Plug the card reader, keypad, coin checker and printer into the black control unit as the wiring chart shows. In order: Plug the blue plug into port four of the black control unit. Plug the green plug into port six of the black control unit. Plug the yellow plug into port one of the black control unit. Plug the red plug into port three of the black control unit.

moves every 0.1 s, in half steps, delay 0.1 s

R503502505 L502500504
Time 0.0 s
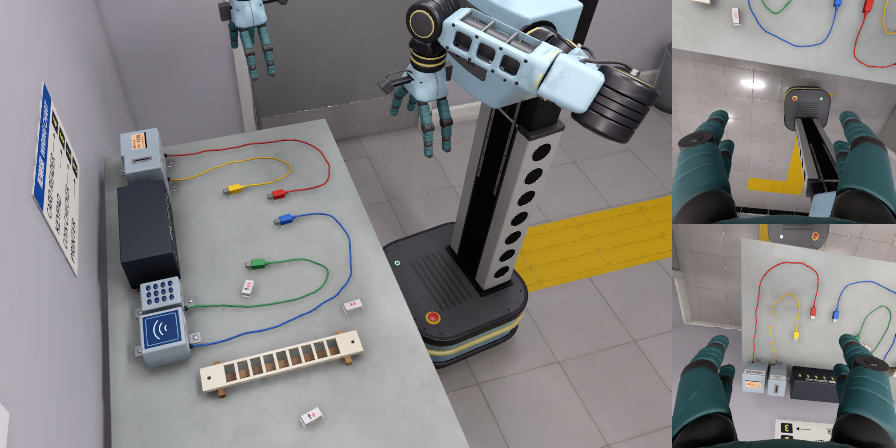C547 R451667523500600500541500409112t519434631i519566631m481566631r481434631e486631591 L534672470500600500459500591112t519566631i519434631m481434631r481566631e597628432

B501502500
B504508502
B508515504
L500504497 B513523505
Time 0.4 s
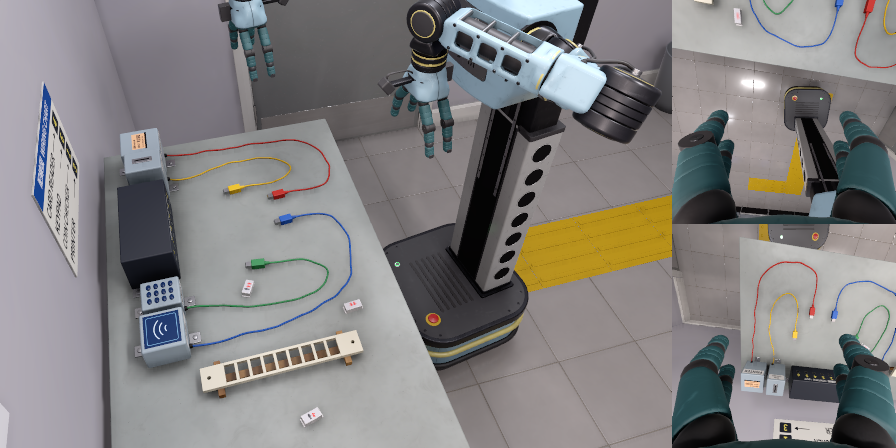C547 R451667520500600500541500409112t519434631i519566631m481566631r481434631e486631587 L535671467500600500458500591112t519566631i519434631m481434631r481566631e598629429

B517530507
B521537509
B524543510
B527548511
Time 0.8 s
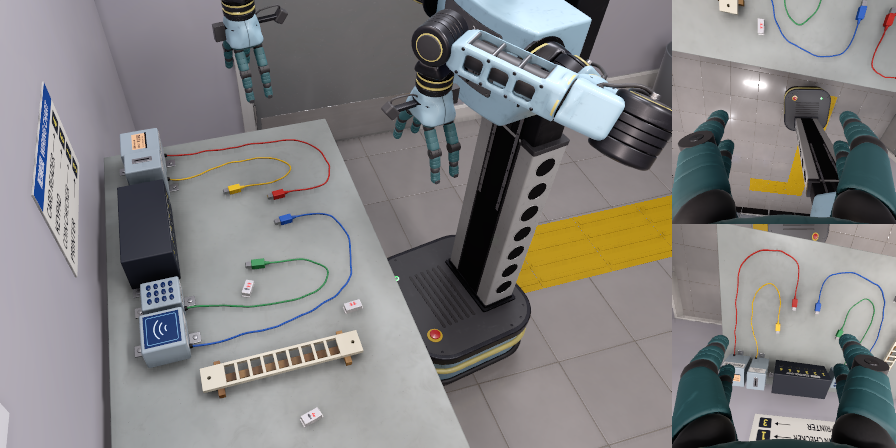C547 R450667497500600500544500410112t519434631i519566631m481566631r481434631e484631565 L535672447500600500456500590112t519566631i519434631m481434631r481566631e599629411

B529552512
B530555513
B532558514
B533560515
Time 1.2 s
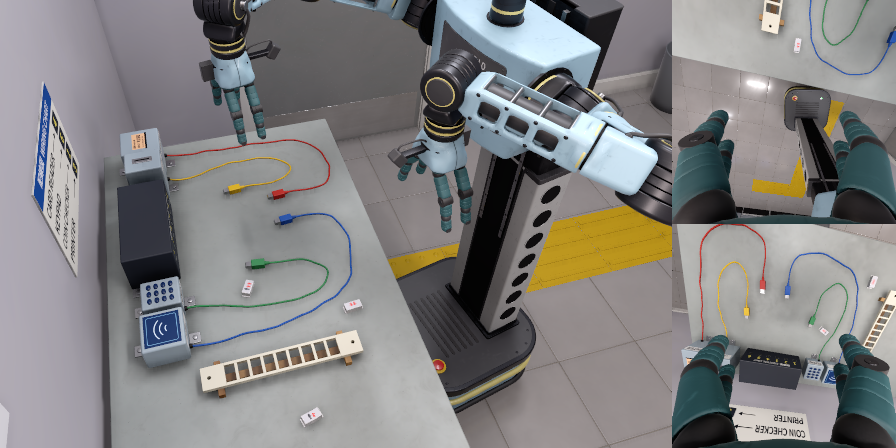C547 R451667465500600500547500412112t519434631i519566631m481566631r481434631e482630534 L538672418500600500453500588112t519566631i519434631m481434631r481566631e605630383

B533561514
B533560514
B533559514
B532557513
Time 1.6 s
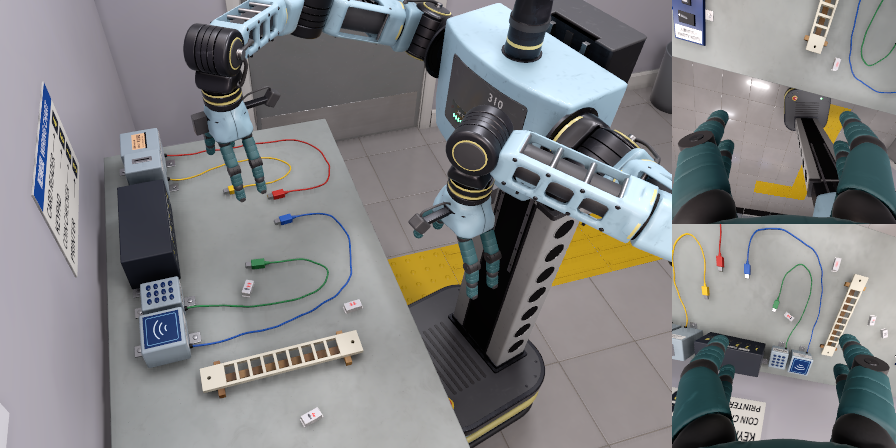C547 R453667428500600500551500414112t519434631i519566631m481566631r481434631e481631497 L541672384500600500449500586112t519566631i519434631m481434631r481566631e610630354

B530553512
L504496508 B527549512
R501498508 B524544511
B521538509
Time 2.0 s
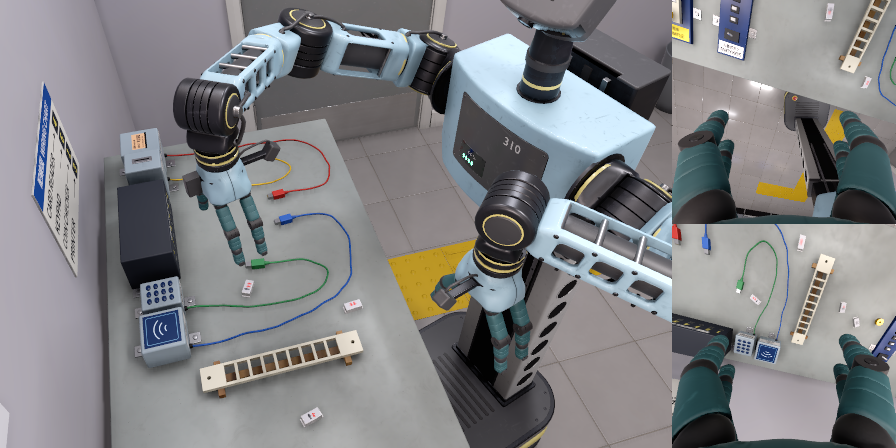C547 R456667398500600500554500416112t519434631i519566631m481566631r481434631e481631469 L546672358500600500446500584112t519566631i519434631m481434631r481566631e615630330

B518532507
B514525506
B510517504
B505510502
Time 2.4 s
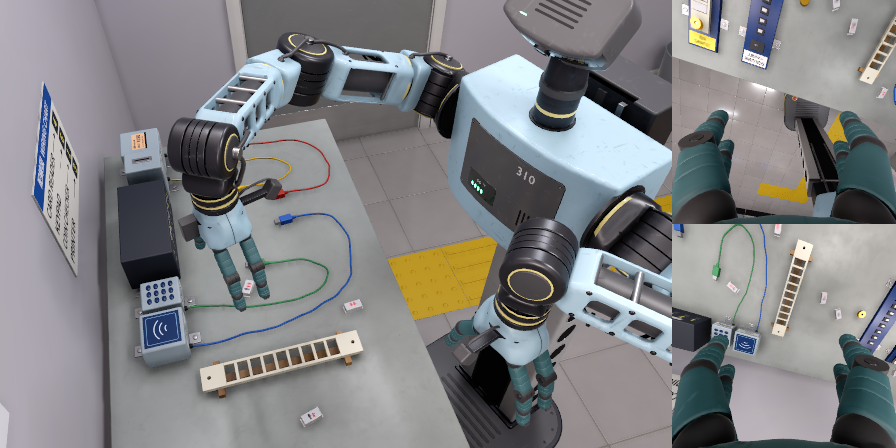C547 R458667382500600501556500417112t519434631i519566631m481566631r481434631e482631454 L548672344500600501444500583112t519566631i519434631m481434631r481566631e618630317

hold
hold
hold
hold
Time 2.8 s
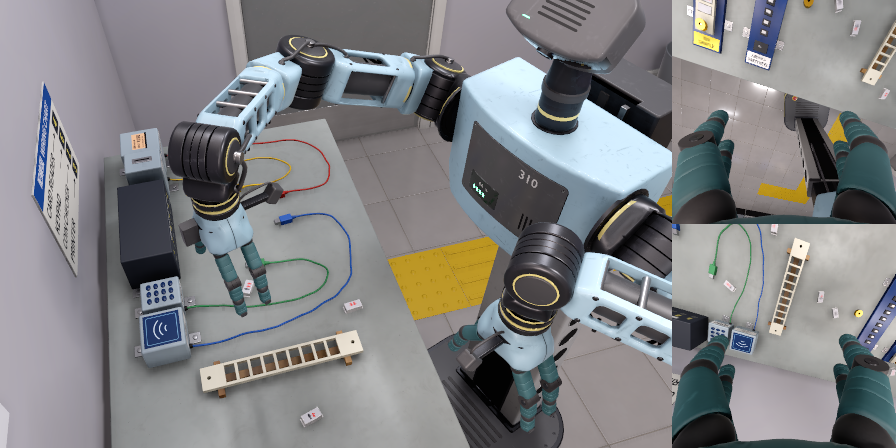C547 R458667382500600500556500417112t519434631i519566631m481566631r481434631e482631453 L549672344500600500444500583112t519566631i519434631m481434631r481566631e619630316

hold
hold
hold
hold
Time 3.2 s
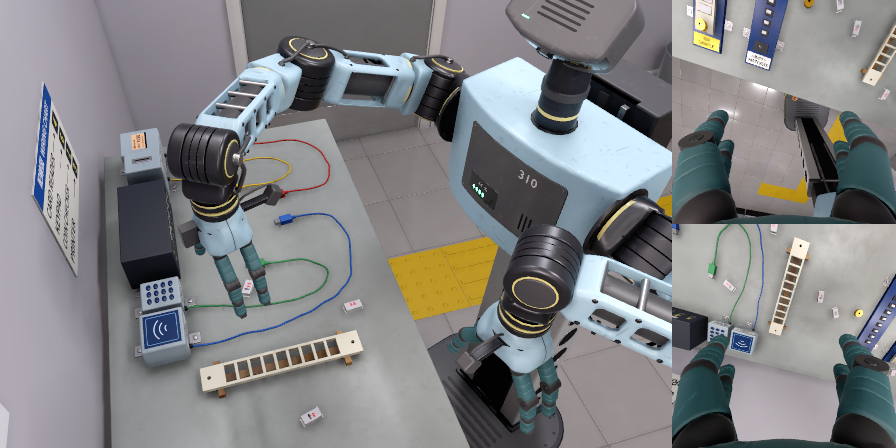C547 R458667381500600500556500417112t519434631i519566631m481566631r481434631e482631452 L549672343500600500444500583112t519566631i519434631m481434631r481566631e619630316

R503504515500502500500t500503500i500497500m500497500r500503500
R503512528500504500500t500512500i500488500m500488500r500512500
R508524552499504502500
R512536576499506502500t500511500i500489500m500489500r500511500
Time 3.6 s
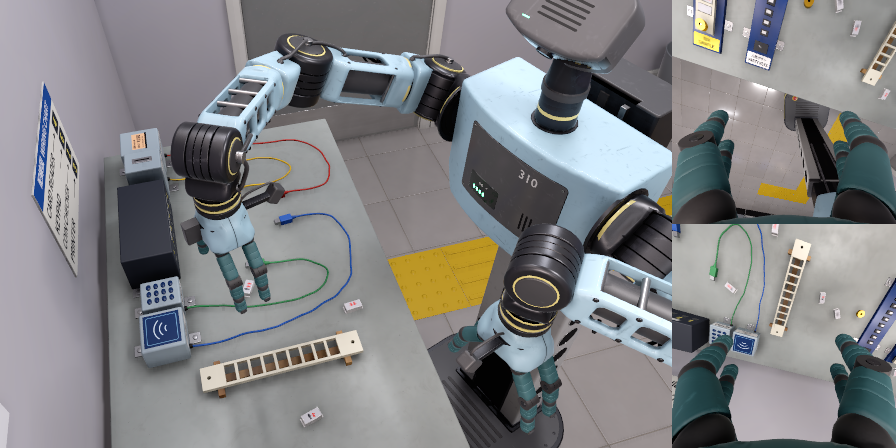C547 R459669385499600500554500416097t519444631i519557632m481557632r481443632e480631457 L549672343500600500444500583112t519566631i519434631m481434631r481566631e619630316

R516546599t500511499i500490499m500490499r500510499
R518554613500506500500t500511500i500489500m500489500r500511500
R518556619t500511500i500489500m500489500r500511500
R519558622501506498500t500512500i500488500m500488500r500512500
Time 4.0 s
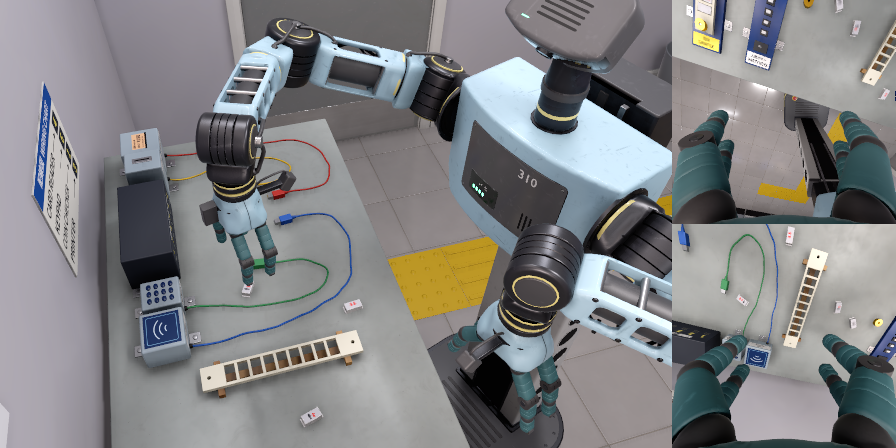C547 R461678403498600499552500414072t519457631i519545631m481545631r481455631e476635478 L549672344500600500444500583112t519566631i519434631m481434631r481566631e619630316

R519558622501506498500t500512500i500489500m500489500r500511500
R520560620501506498500t500512500i500489500m500489500r500511500
R520560620501506498500t500512500i500488500m500488500r500512500
R520558620t500511500i500488500m500488500r500512500
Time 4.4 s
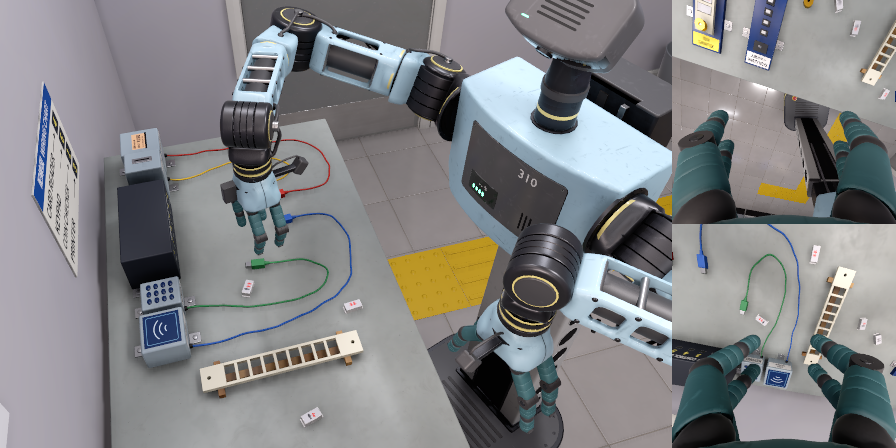C547 R464689423498600499549500413044t519472631i519532631m481532631r481468631e478642499 L548672343500600500444500583112t519566631i519434631m481434631r481566631e619630316

R519558622500506500500t500505500i500489500m500489500r500511500
R520558620t500504500i500494500m500494500r500506500
R520560620500506500500t500504499i500495499m500495499r500505499
R520558620t500512497i500485495m500485495r500515495
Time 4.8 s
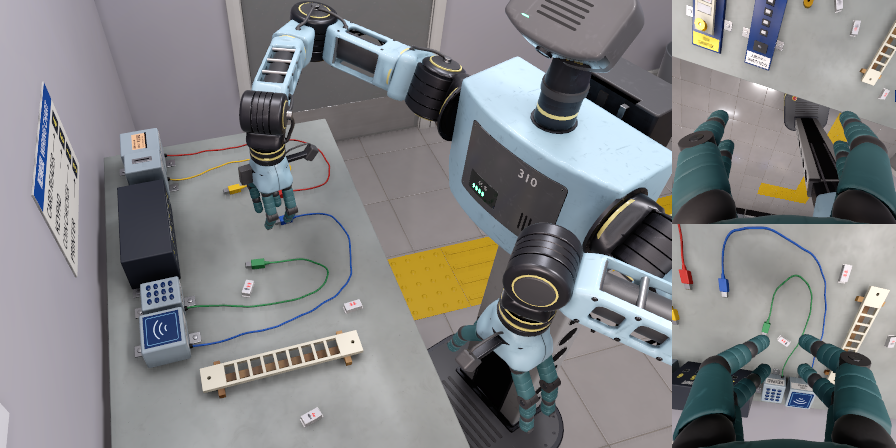C547 R467699444498600498546499411027t519479631i519523631m481523631r481478631e487650519 L548672344500600500444500583112t519566631i519434631m481434631r481566631e619630316

R518558619503506500500t500499500i500499500m500499500r500501500
R518560619503506500500t500497501i500502501m500502501
R519564615502506501500
R519570609502506501500e606536563
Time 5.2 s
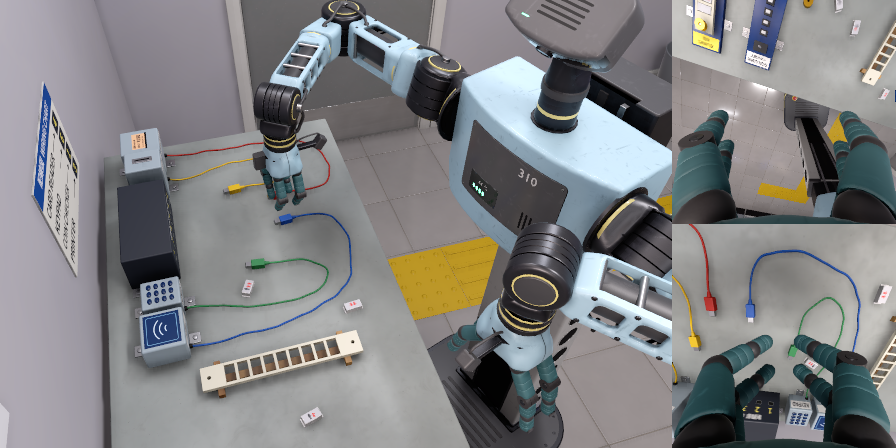C547 R470710465498600498543499410024t519480631i519520631m481520631r481480631e504657535 L548672344500600500444500583112t519566631i519434631m481434631r481566631e619630316

R516580596r500499500
R514586580500506500500
R511584554
R508574532502506501500
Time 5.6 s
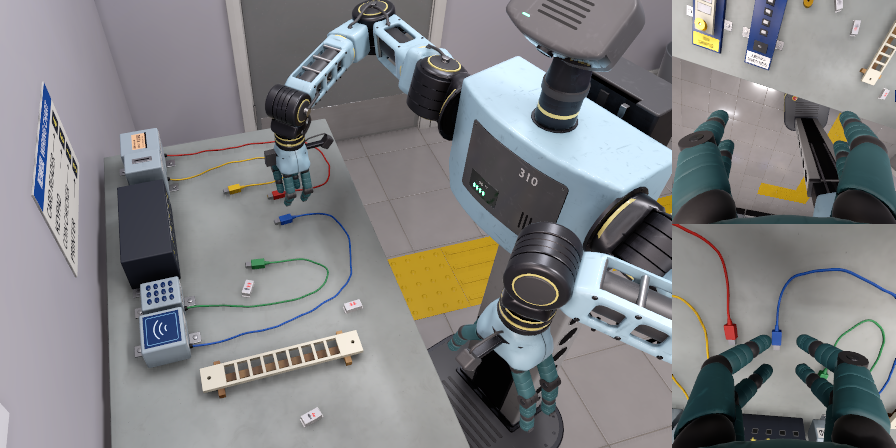C547 R472724479498600498540499408025t519479631i519521631m481521631r481479631e518661542 L548672344500600500444500583112t519566631i519434631m481434631r481566631e619630316

R504554514502506501500
R503536505
R503518502
R503506500499502502500
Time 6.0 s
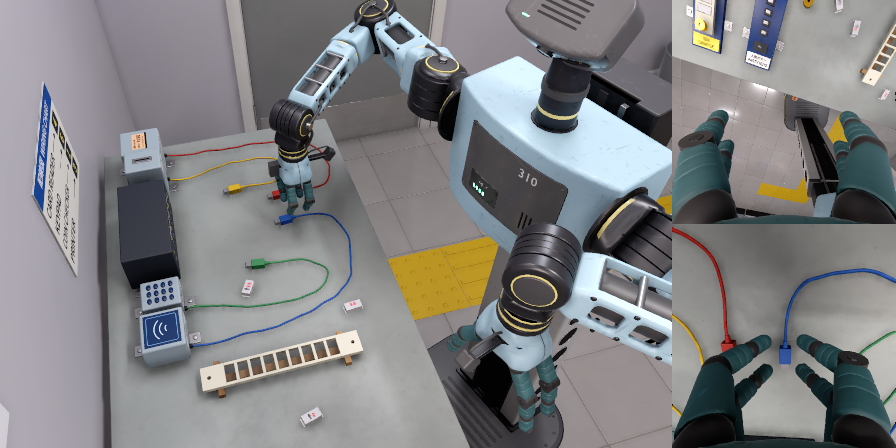C547 R472732481497600499538500407025t519479631i519521631m481521631r481479631e518660542 L548672344500600500444500583112t519566631i519434631m481434631r481566631e619630316

hold
hold
hold
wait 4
R503510500
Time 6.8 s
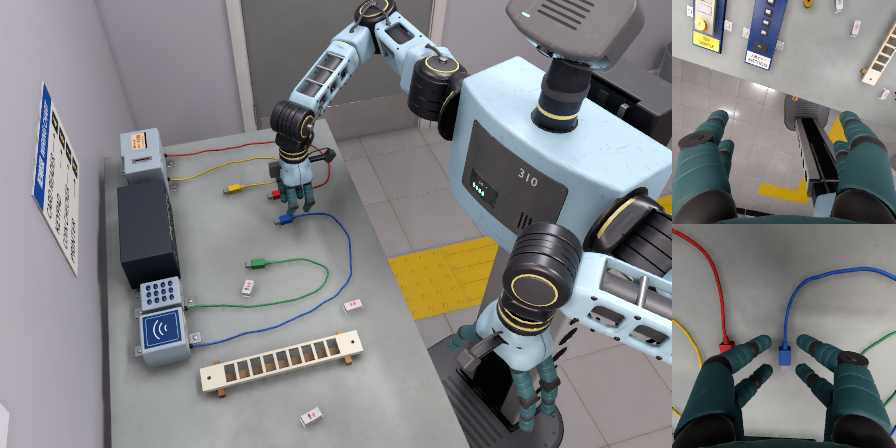C547 R472733481497600498537500407025t519479631i519521631m481521631r481479631e518660542 L548672344500600500444500583112t519566631i519434631m481434631r481566631e619630316

R503522500
R501536498
R501542498
R500536500e487502494
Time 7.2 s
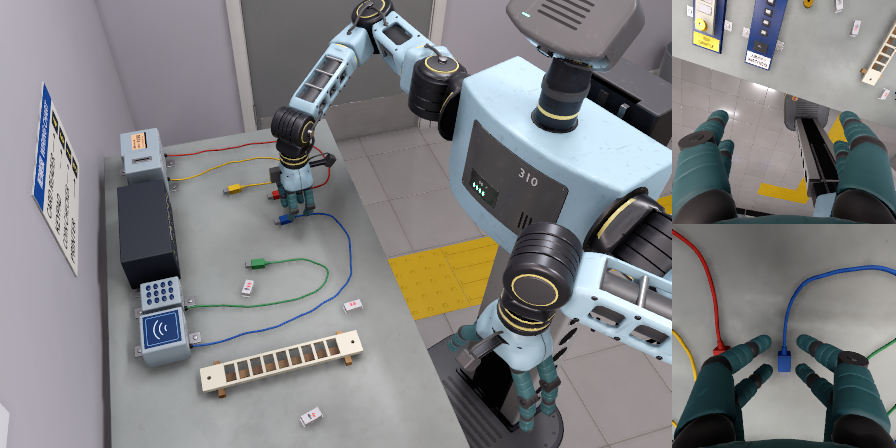C547 R472738481497600498537500407025t519479631i519521631m481521631r481479631e516660541 L548672344500600500444500583112t519566631i519434631m481434631r481566631e619630316

R502526501e491504495
Re498506499
hold
R503500500
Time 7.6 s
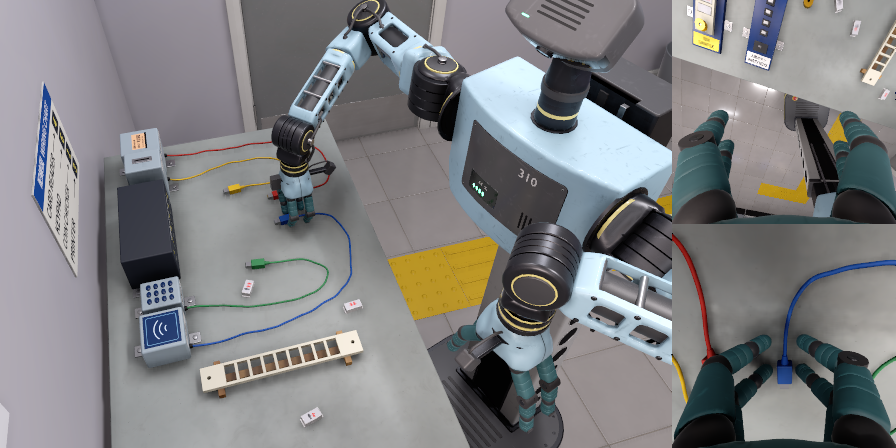C547 R472741481497600498537500407025t519479631i519521631m481521631r481479631e515660541 L548672344500600500444500583112t519566631i519434631m481434631r481566631e619630316

Rt500505500i500494500m500494500r500505500
hold
Rt500505500r500505500
Rt500505500i500494500m500494500r500505500
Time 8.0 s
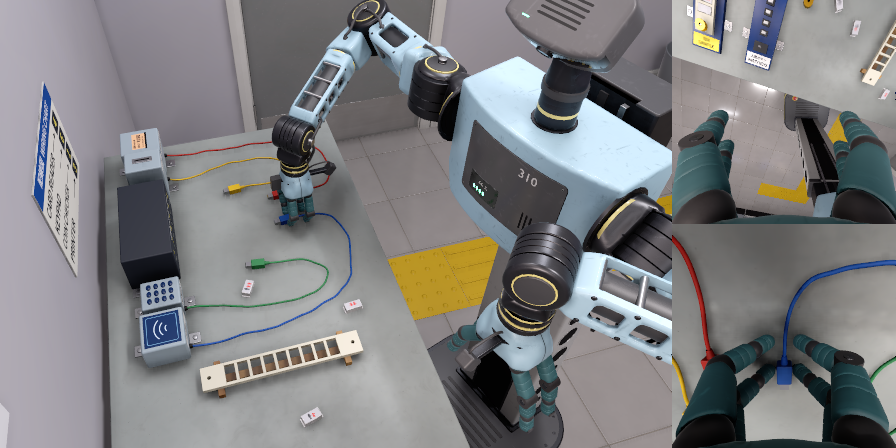C547 R472741481497600498537500407016t519484631i519516631m481516631r481483631e515661541 L548672344500600500444500583112t519566631i519434631m481434631r481566631e619630316

Rt500505500i500494500m500494500r500505500
Rt500505500i500494500m500499500r500500499
Rt500505500i500494500m500500499r500500499
Rt500505500i500494500
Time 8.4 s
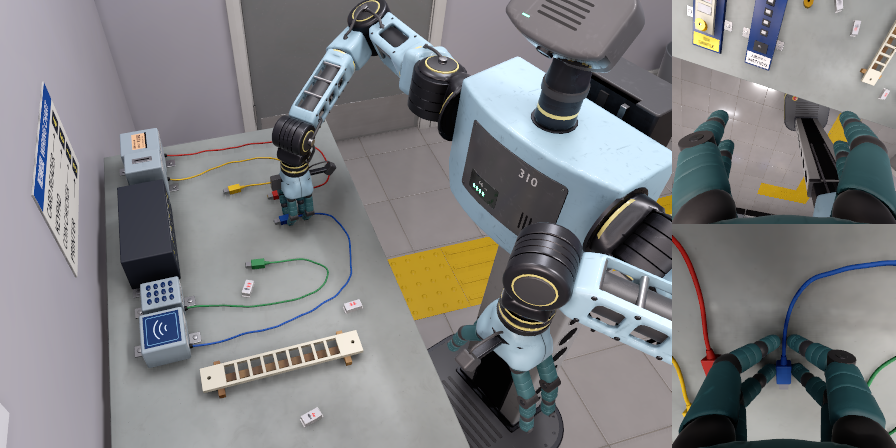C547 R472741481497600498537500407003t519490631i519509631m481516632r481483631e515661541 L548672344500600500444500583112t519566631i519434631m481434631r481566631e619630316

Rt500505500i500495500
Rt500506500i500494500
Rt500507499i500493499
Rt500504499i500496499
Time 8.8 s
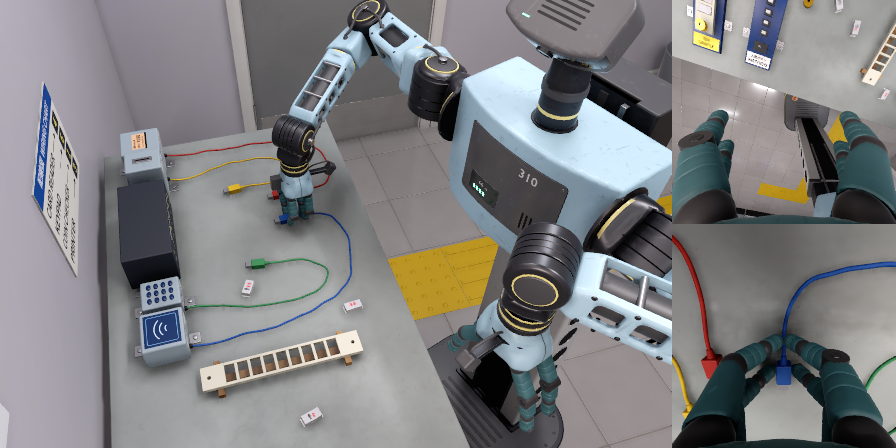C547 R472741481497600498537500407000t519493633i519508633m481516631r481483631e515661541 L548672344500600500444500583112t519566631i519434631m481434631r481566631e619630316

Rt500518490i500474485m500475489r500524490
Rt500532477i500457463m500457470r500542471
Rt500539466i500450443m500450452r500550454
hold
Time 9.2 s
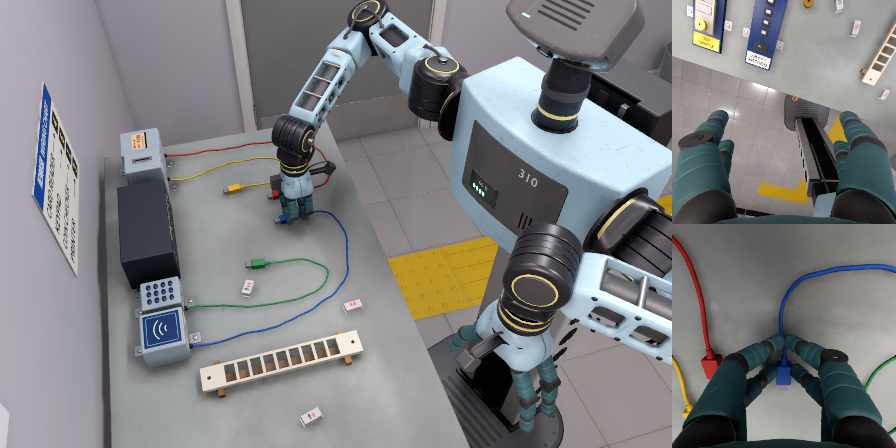C547 R472741481497600498537500407000t519495631i519506632m481513631r481486630e515661541 L548672344500600500444500583112t519566631i519434631m481434631r481566631e619630316

Rt500537468r500548454
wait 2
R502488501
R500474500
R491448498
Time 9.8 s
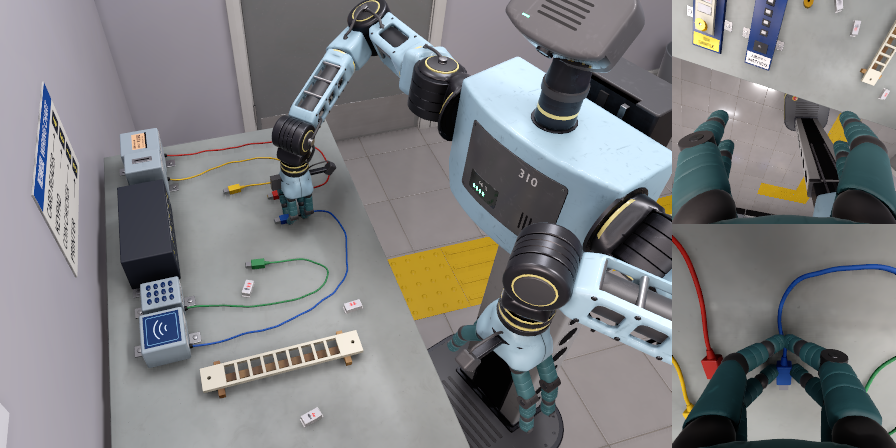C547 R472740481497600498537500407000t519495631i519506632m481513631r481487630e516661541 L548672344500600500444500583112t519566631i519434631m481434631r481566631e619630316

R477432497502502501500
R443440491501504498500
R410462488501506498500
R386484484501506498500
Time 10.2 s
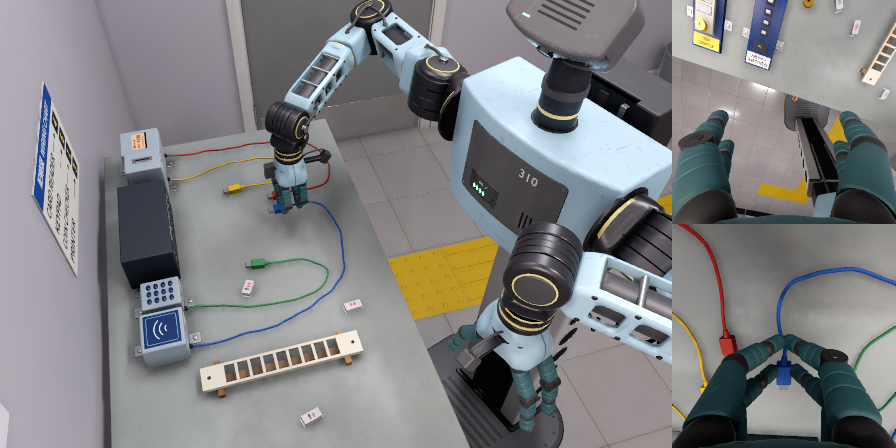C547 R466731480497600499536500407000t519495631i519506632m481513631r481487630e511660539 L549672344500600500444500583112t519566631i519434631m481434631r481566631e619630316

R376494483500506500500
R376500483500506500500
R378502483
R387506482500506503500
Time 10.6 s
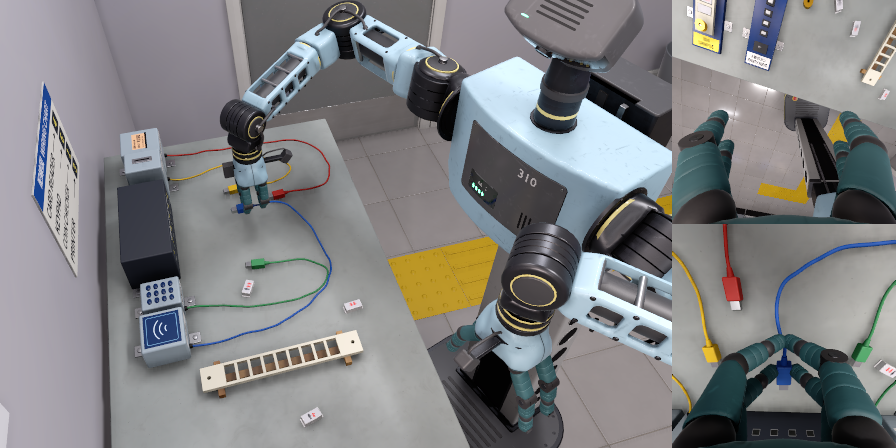C547 R445730477499600499532499405000t519495631i519506632m481513631r481487630e496657529 L548672344500600500444500583112t519566631i519434631m481434631r481566631e619630316

R396510479e432486428 Le498502499
R414512480500504503500
R430512483
R453510488
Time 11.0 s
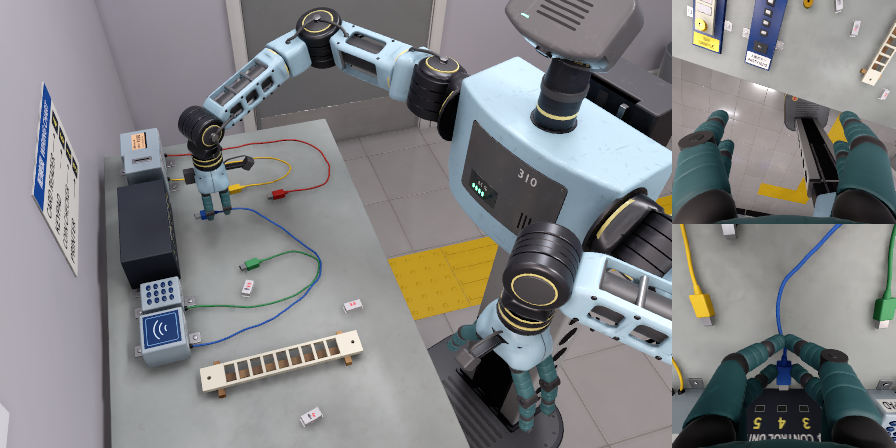C547 R427732473499600499530499405000t519495631i519506632m481513631r481487630e486655517 L548672344500600500444500583112t519566631i519434631m481434631r481566631e619631316

R471508492
R487504497
hold
R500498500
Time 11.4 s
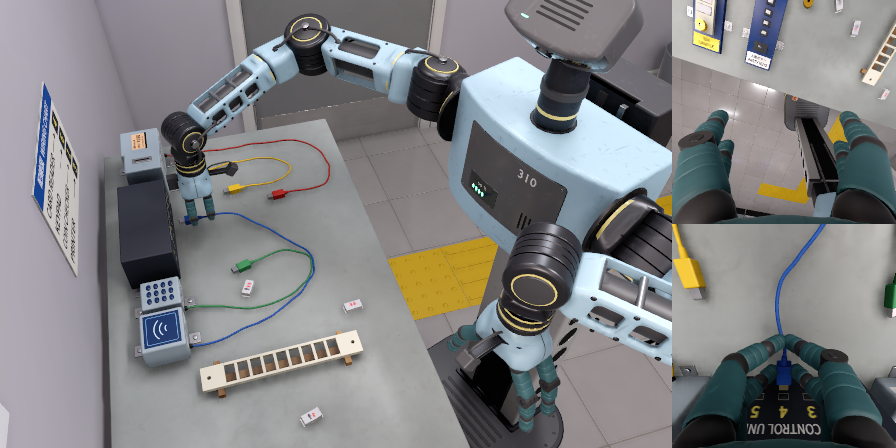C547 R422733472498600499530500404000t519495631i519506632m481513631r481487630e483655514 L548672344500600500444500583112t519566631i519434631m481434631r481566631e619631316

hold
hold
hold
hold
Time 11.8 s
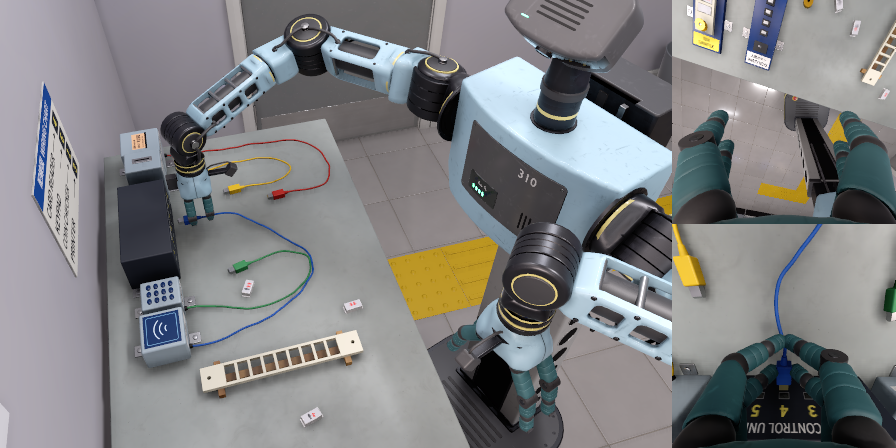C547 R421733472498600499530500404000t519495631i519506632m481513631r481487630e483655514 L548672344500600500444500583112t519566631i519434631m481434631r481566631e619631316

R494500498500500503500
R488500496
R484500495t499534470i500452445
R484500495499500502500t499534471
R484500495
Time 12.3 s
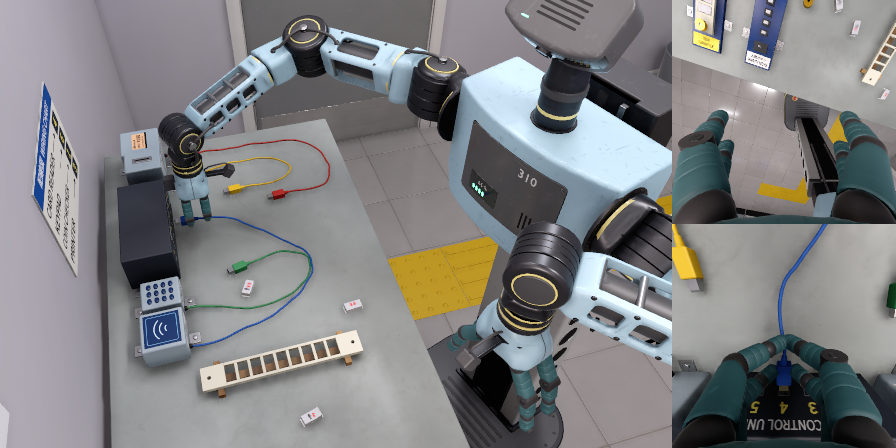C547 R419733471497600499530500404000t519498629i519506632m481513631r481487630e482656512 L548672344500600500444500583112t519566631i519434631m481434631r481566631e619631316

R485498496
R485498496
R482498494
R479498494
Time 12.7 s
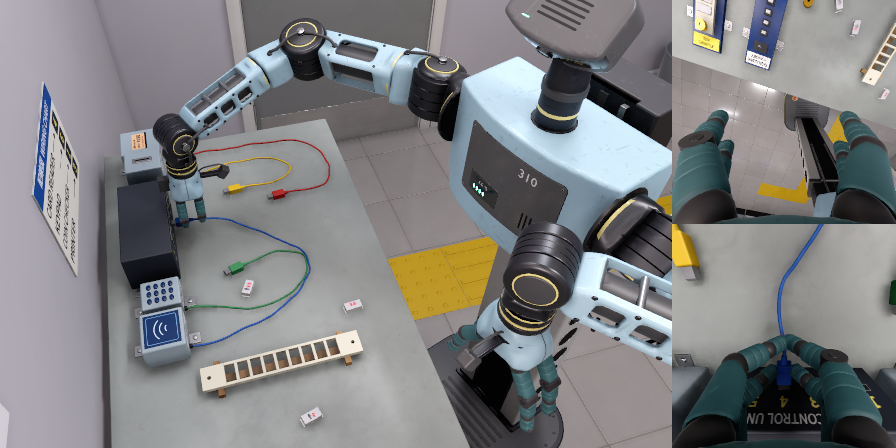C547 R417733471497600499530500405000t518498629i519506632m481513631r481487630e480656509 L549672344500600500444500583112t519566631i519434631m481434631r481566631e619631316

R479498494
R475498493
R475502493
hold
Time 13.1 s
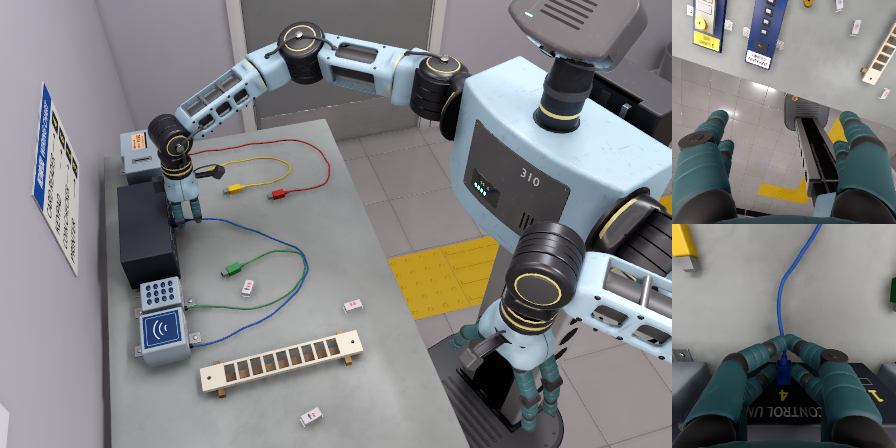C547 R415733470498600499530500405000t518498629i519506632m481513631r481487630e479656506 L549672344500600500444500583112t519566631i519434631m481434631r481566631e618631316

R478500495
hold
hold
hold
R488500499
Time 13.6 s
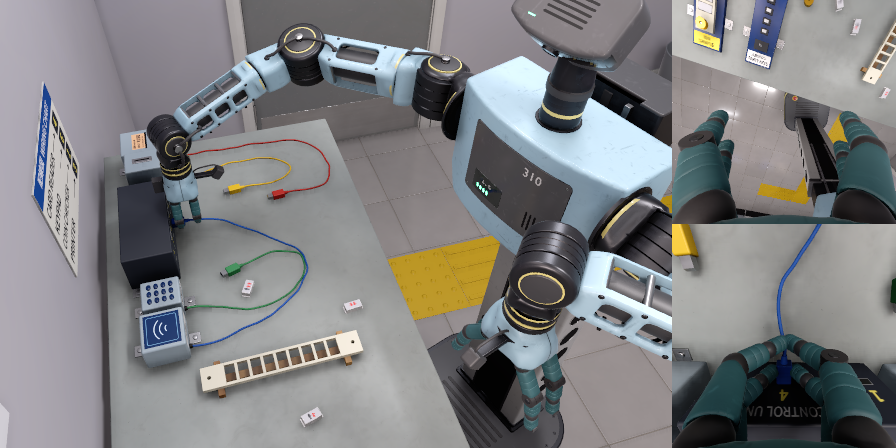C547 R415733470498600499530500405000t518498629i519506632m481513631r481487630e479657506 L550672344500600500444500583112t519566631i519434631m481434631r481566631e618631316

R497500500t500533472i500452446m500451453r500547455
R500500500t500524482i500459463m500458468r500541470
Rt500505496i500484488m500480490r500520491
Rt500489501i500507498m500500499r500501500
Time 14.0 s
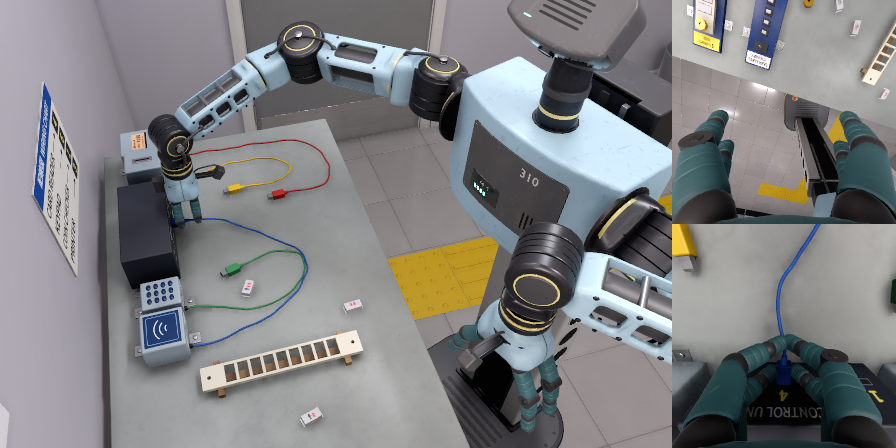C547 R415733470497600499530500405000t519496629i519506631m481514631r481486630e480656508 L548672344500600500444500583112t519566631i519434631m481434631r481566631e618631316

Rt500488502i500511500m500502501r500498501
Ri500512501m500502500
Ri500508501
Ri500502500
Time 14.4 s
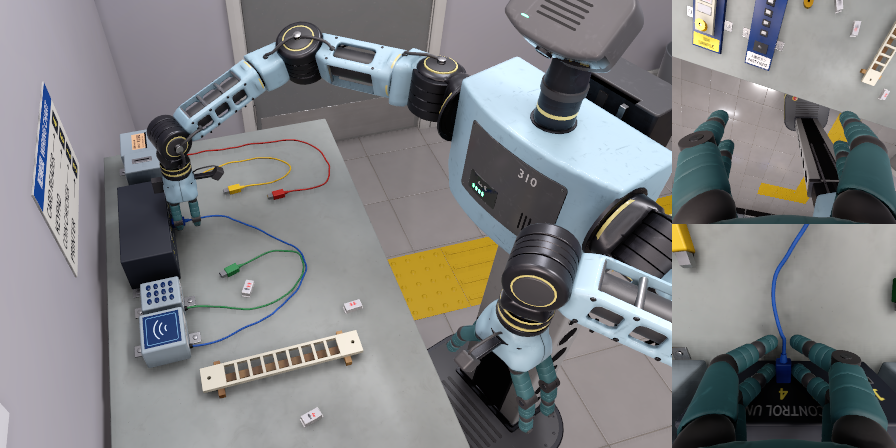C547 R414734470497600499530500405015t519485631i519516631m481516631r481483632e480656508 L548672343500600500444500583112t519566631i519434631m481434631r481566631e618631316

Rm500499500
Rm500499500
Ri500499500
hold
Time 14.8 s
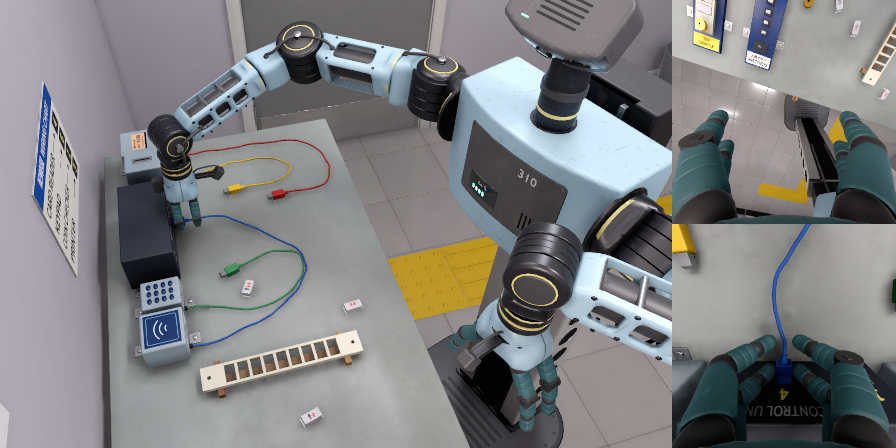C547 R414734470497600499530500405015t519485631i519516631m481516631r481483632e480656508 L548672344500600500444500583112t519566631i519434631m481434631r481566631e619631316

hold
R502488501r500501499
R503474500t500494499i500505500m500504499r500496499
R512454491500498500500t500494499m500505499
R526440480500494500500t500496500r500496500
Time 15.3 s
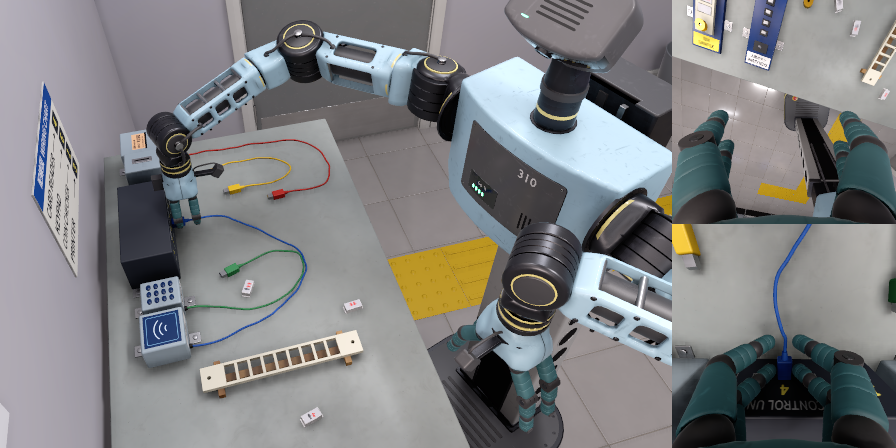C547 R415730470496600499530500405022t519480631i519519631m481519631r481481631e480655509 L548672344500600500444500583112t519566631i519434631m481434631r481566631e619631316

R552452460500490500500m500502500
R577474441500486500500
R593494428500482500500
R597506426501482498500e505496507
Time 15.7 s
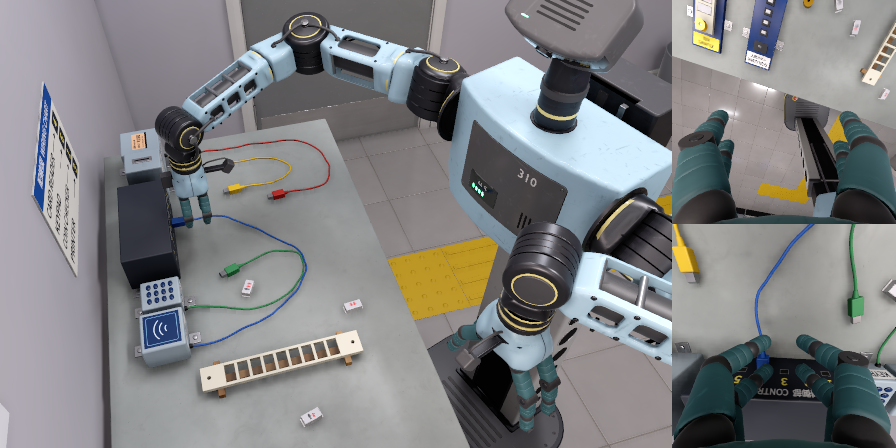C547 R426724461496600499537500407025t519479631i519521631m481521631r481480631e483653513 L548672344500600500444500583112t519566631i519434631m481434631r481566631e619631316

R593516428501480498500e498494496
R586526433500482497500
R572532445498480499500
R557532456498482499500
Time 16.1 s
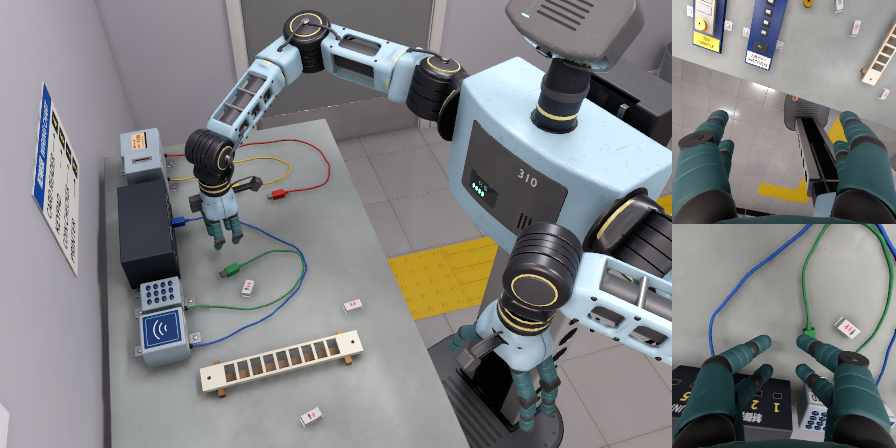C547 R440728449496600499547501412025t519479631i519521631m481521631r481480631e482653512 L548672344500600500444500583112t519566631i519434631m481434631r481566631e619631316

R541526471498480499500
R525518481498482499500
R515510491
hold
